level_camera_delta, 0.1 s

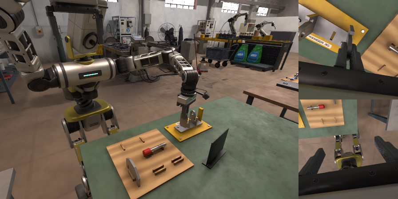R -202 44 478, 0 100 0, -78 0 -63, 110. L 188 412 655, 0 100 -1, -65 0 -76, 8. Base. Camera 534, 1 44 90, 100 -2 0

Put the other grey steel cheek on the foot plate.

R500500500 L508503524500518500492 B500500500
